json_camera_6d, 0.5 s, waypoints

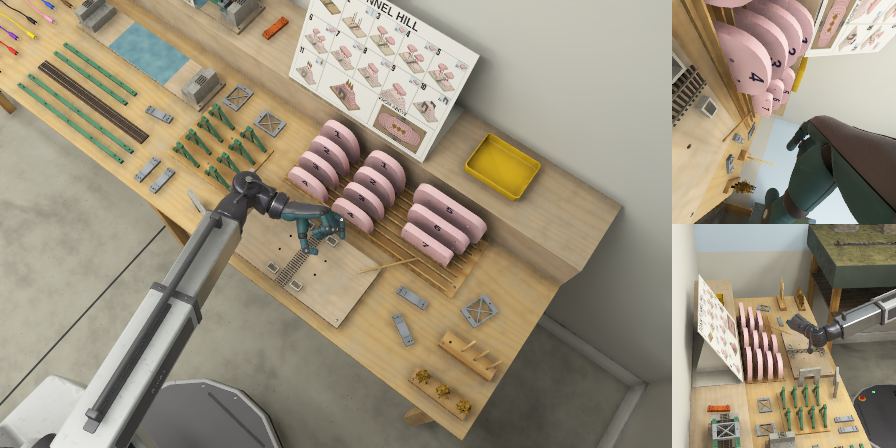R -14 50 1334, 45 89 7, 89 -46 1, 34, tips 15 11 114, 15 83 111, 6 37 87, -9 31 79, -18 32 70. Base. Camera 1386, 0 -36 -93
{"arm": {"position": [-0.014, 0.050, 1.334], "rotation": [-0.038, -0.062, 0.997, 0.890, -0.455, 0.005], "gripper": 0.034, "thumb": [0.015, 0.011, 0.114], "index": [0.015, 0.083, 0.111], "middle": [0.006, 0.037, 0.087], "ring": [-0.009, 0.031, 0.079], "little": [-0.018, 0.032, 0.070]}, "base": [0.000, 0.000, 0.000]}

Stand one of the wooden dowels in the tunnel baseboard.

{"arm": {"position": [0.011, 0.062, 1.349], "rotation": [0.187, -0.469, 0.863, 0.963, -0.088, -0.256], "gripper": 0.008, "thumb": [0.017, 0.030, 0.104], "index": [0.018, 0.066, 0.105], "middle": [0.007, 0.037, 0.086], "ring": [-0.009, 0.031, 0.078], "little": [-0.018, 0.032, 0.071]}, "base": [0.000, 0.000, 0.000]}
